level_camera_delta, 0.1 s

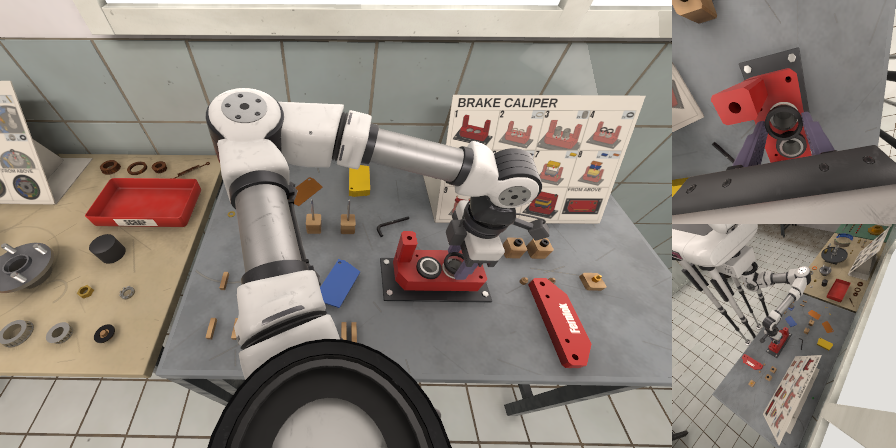R 242 511 307, 0 100 0, -2 0 -100, 49. Base. Head -3 52. Camera 604, 0 79 62, 100 0 0

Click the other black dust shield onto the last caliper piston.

R500505500500500500487 B500500500
